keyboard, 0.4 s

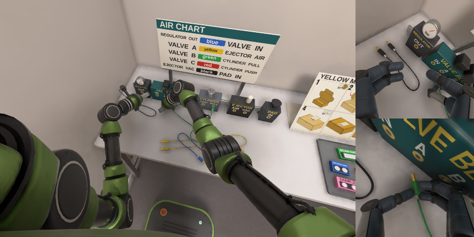R -49 772 568, -7 91 41, 86 -15 48, 5, tips 0 -9 125, 12 14 131, -12 13 130. L -198 665 542, 1 70 72, 89 -34 32, 40, tips 0 30 130, 12 -28 131, -12 -28 131. Base. Camera 781, 0 84 54, 100 0 0

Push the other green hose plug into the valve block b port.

R> d4 r46 s5 i5 e21 j4 x5 thumb 0 -5 6 index 0 5 3 middle 0 4 2
